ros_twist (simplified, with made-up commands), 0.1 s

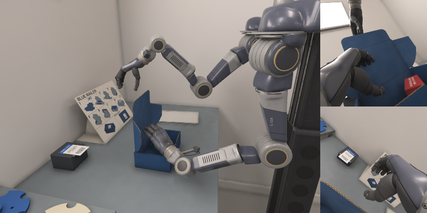R 622 11 1151, 14 2 -99, 97 17 14, 57, tips 15 11 125, 21 83 125, 4 83 125, -13 84 121, -27 85 109. L 492 52 928, 69 -61 -40, -36 19 -91, 72, tips 15 -3 125, 21 -90 126, 4 -91 125, -13 -92 121, -27 -93 108. Base. Camera 225 850 1388, 26 -90 -35, -96 -27 -3

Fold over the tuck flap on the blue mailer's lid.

right_twist: {linear: {x: 0.012, y: 0.002, z: 0.001}, angular: {x: 0.00, y: 0.00, z: 0.00}}
right_gripper: {position: 0.057}
right_thumb: {thumb_x: 0.000, thumb_y: 0.000, thumb_z: 0.000}
right_index: {index_x: 0.000, index_y: 0.000, index_z: 0.000}
right_middle: {middle_x: 0.000, middle_y: 0.000, middle_z: 0.000}
right_ring: {ring_x: 0.000, ring_y: 0.000, ring_z: 0.000}
right_little: {little_x: 0.000, little_y: 0.000, little_z: 0.000}
left_twist: {linear: {x: 0.000, y: 0.000, z: 0.000}, angular: {x: 0.00, y: 0.00, z: 0.00}}
left_gripper: {position: 0.072}
left_thumb: {thumb_x: 0.000, thumb_y: 0.000, thumb_z: 0.000}
left_index: {index_x: 0.000, index_y: 0.000, index_z: 0.000}
left_middle: {middle_x: 0.000, middle_y: 0.000, middle_z: 0.000}
left_ring: {ring_x: 0.000, ring_y: 0.000, ring_z: 0.000}
left_little: {little_x: 0.000, little_y: 0.000, little_z: 0.000}
cmd_vel: {linear: {x: 0.000, y: 0.000}, angular: {z: 0.00}}
